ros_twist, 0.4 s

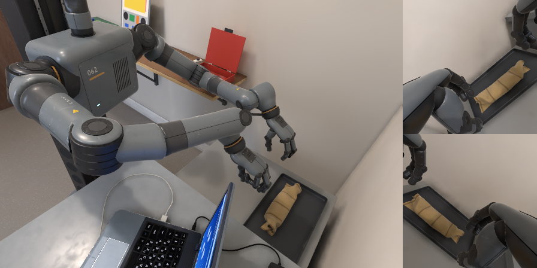R 649 1 160, 12 -2 -99, 98 -17 12, 44, tips 17 16 124, 26 77 125, 6 77 125, -13 40 67. L 691 181 159, 10 -4 -99, -95 30 -11, 44, tips 16 -16 123, 26 -77 125, 6 -77 125, -13 -41 66. Base. Camera 673 -510 753, -29 70 -65, 90 44 6

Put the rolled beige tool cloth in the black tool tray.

finished: true
